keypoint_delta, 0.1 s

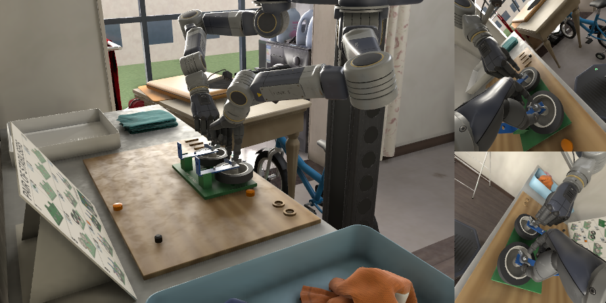R -64 451 1242, -1 100 0, 32 1 -95, 15, tips 15 26 124, 15 68 126, 7 44 74, -10 40 66, -21 39 59. L -1 450 1117, 0 100 0, 40 0 -92, 15, tips 15 -26 125, 15 -68 126, 6 -43 74, -10 -40 66, -21 -39 59. Base. Camera 555, -1 37 93, 100 3 0

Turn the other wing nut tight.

R499499501496501491509501507t500500500i500500500m500500500r500500500l500500499 L500500500512501503489501499t500500500i500500500m500499500r500500500l500500499 B500500500
